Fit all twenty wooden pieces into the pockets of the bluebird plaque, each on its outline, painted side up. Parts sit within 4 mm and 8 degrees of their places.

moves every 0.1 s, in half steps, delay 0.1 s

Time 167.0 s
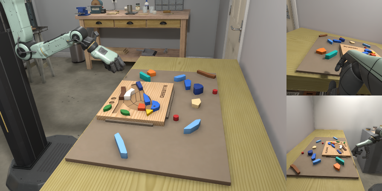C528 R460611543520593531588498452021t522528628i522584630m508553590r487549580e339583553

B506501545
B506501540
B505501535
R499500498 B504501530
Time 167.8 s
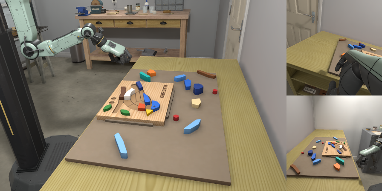C528 R464612569514593535595498469021t522528628i522584630m508553590r487549580e343583557

B502501502
B509501500
B521501499
B532501495
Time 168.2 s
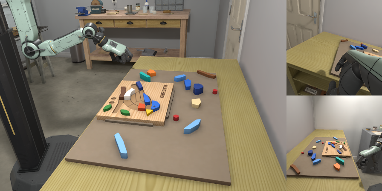C528 R467611572513593535596497471021t522528628i523584630m508553590r487549580e348583557

B542500491
B549500490
B553499490
B554499491
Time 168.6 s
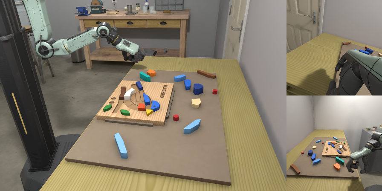C528 R489612573513593535596498470021t522528628i522584630m508553590r487549580e368583559

B554499493
B551499494
B545498494
R498498501 B537498495
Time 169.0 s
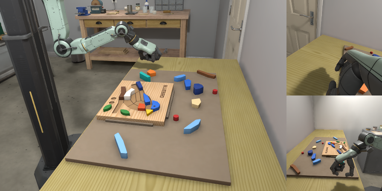C528 R513612573513593535595498470021t522528628i522584630m508553590r487549580e391583561

B526499498
B515499500
hold
hold
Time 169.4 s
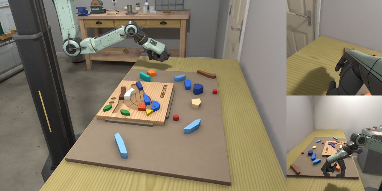C528 R520612573513593535595498469021t522528628i522584630m508553590r487549580e399583561

hold
hold
hold
hold
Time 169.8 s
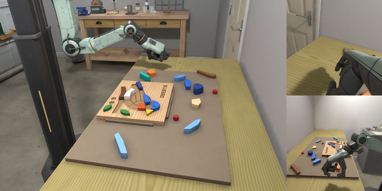C528 R520612573514593535595498469021t522528628i522584630m508553590r487549580e399583561

hold
hold
hold
hold
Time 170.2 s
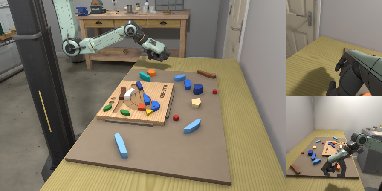C528 R519611574514593535595498469021t522528628i522584630m508553590r487549580e399583561

R505500490500504500500i500499500 B500500500
R512500477502508499500
R519502460502514499500
R525504448502520499500
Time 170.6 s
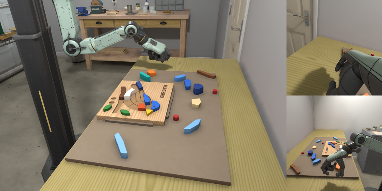C528 R522612569516592535593498463020t522528628i523583630m508553590r487549580e400583561

R532504435502524499500
R537502425503526497500
R537502421503528497500
R539502418501530497500
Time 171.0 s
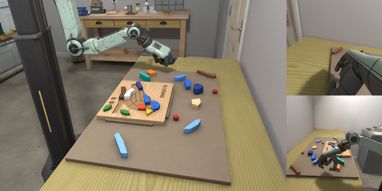C528 R530612553524591534584498446020t522528628i523583630m508553590r487549580e406582560

R539504420501530497500
R538504423501530496500
R535502428501528496500
R533502433501526497500
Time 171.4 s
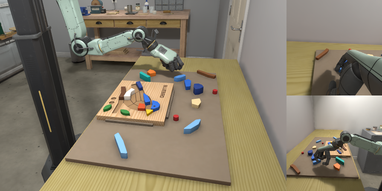C528 R539613535533590529570497429020t522529628i523583630m508553590r487549580e414581558

R528500443499522498500
R522500457499518498500
R514500472499512498500
R509500482497506499500
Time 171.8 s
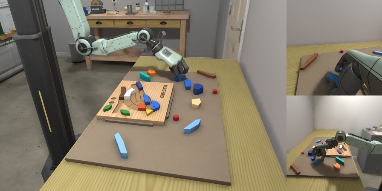C528 R545613525538589525560497420020t522529628i523583630m508553590r487549580e420580555

R505500490497504499500
R503500495
hold
hold
hold
